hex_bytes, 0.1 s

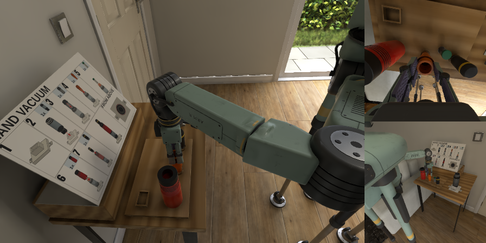R -63 505 407, 0 100 0, -6 0 100, 36. Base. Camera 618, -5 67 74, 100 8 0

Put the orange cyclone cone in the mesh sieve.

8008007CD800800800B7B800800800
